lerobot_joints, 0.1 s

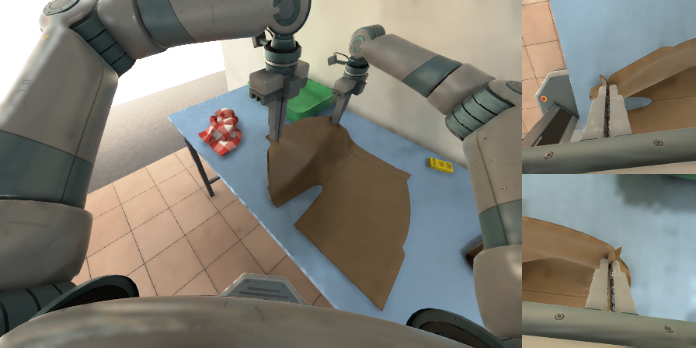R joints 91 28 -84 65 87 -96 -9, 755 -241 112, 0 0 -100, 71 -70 0, 4. L joints 104 17 -84 106 106 -96 136, 510 0 223, 0 0 -100, 71 -70 0, 3. Torso joints 615. Base. Head 5 52. Camera 131 5 533, 61 6 -79, 9 -100 0
{"right_j1.pos": 90.6, "right_j2.pos": 28.3, "right_j3.pos": -83.6, "right_j4.pos": 65.2, "right_j5.pos": 87.4, "right_j6.pos": -96.4, "right_j7.pos": -8.7, "right_grip.pos": 3, "left_j1.pos": 104.2, "left_j2.pos": 17.1, "left_j3.pos": -83.5, "left_j4.pos": 105.6, "left_j5.pos": 106.0, "left_j6.pos": -96.4, "left_j7.pos": 135.7, "left_grip.pos": 3, "t1.pos": 615.5, "forward.pos": 0.0, "left.pos": 0.0, "turn_left.pos": 0.0, "pan.pos": 5.1, "tilt.pos": 52.1}

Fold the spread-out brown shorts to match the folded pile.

{"right_j1.pos": 90.6, "right_j2.pos": 27.8, "right_j3.pos": -83.6, "right_j4.pos": 64.0, "right_j5.pos": 87.1, "right_j6.pos": -96.3, "right_j7.pos": -9.4, "right_grip.pos": 2, "left_j1.pos": 104.2, "left_j2.pos": 16.9, "left_j3.pos": -83.6, "left_j4.pos": 104.9, "left_j5.pos": 105.8, "left_j6.pos": -96.5, "left_j7.pos": 135.2, "left_grip.pos": 1, "t1.pos": 615.6, "forward.pos": -1.9, "left.pos": 0.9, "turn_left.pos": 0.0, "pan.pos": 5.1, "tilt.pos": 52.1}
